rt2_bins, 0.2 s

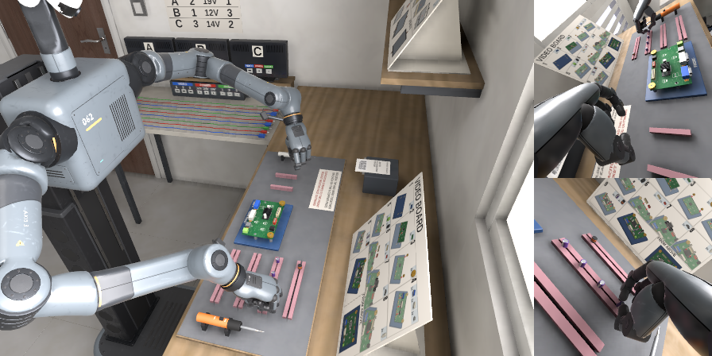R 552 -179 830, -1 1 -100, 97 25 0, 0, tips 17 34 107, 25 55 108, 6 44 73, -13 41 65. L 537 312 913, 0 0 -100, -55 83 0, 16, tips 17 -23 108, 26 -69 109, 6 -44 75, -13 -40 66. Base. Camera 752 -691 1653, -24 75 -61, 96 26 -6

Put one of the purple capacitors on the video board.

0 127 134 147 128 128 128 254 128 129 128 128 127 128 128 128 127 128 128 127 128 128 128 128 128 128 212 128 128 128 128 128 128 128 128 128 128 128 128 128 128 128
